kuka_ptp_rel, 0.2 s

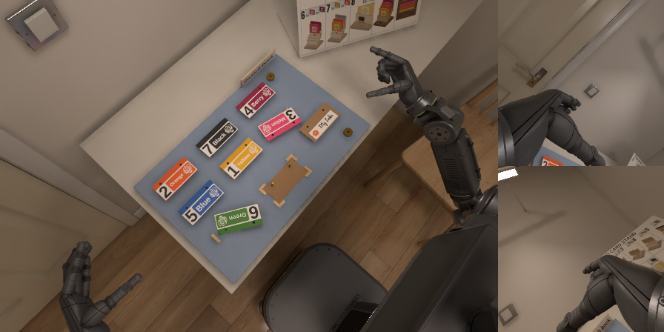R joints -20 20 37 142 54 -28 64, 421 -333 261, 78 62 5, 58 -75 31, 61, tips 13 -11 103, 13 89 104, 5 36 63, -8 33 56, -18 33 50. L joints 11 57 17 115 102 -42 63, 505 290 340, 25 -97 1, -97 -25 1, 81, tips 13 10 103, 18 -89 104, 3 -89 105, -11 -90 102, -24 -88 86. Torso joints 696. Camera 342 179 868, 20 -26 -94, -74 -67 3

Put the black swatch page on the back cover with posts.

R: PTP_REL {A1 7.50, A2 4.39, A3 -9.83, A4 -0.61, A5 0.10, A6 -1.87, A7 0.95}
R: GRIP(60.7)
L: PTP_REL {A1 -0.02, A2 0.02, A3 0.05, A4 0.03, A5 0.01, A6 -0.01, A7 0.03}
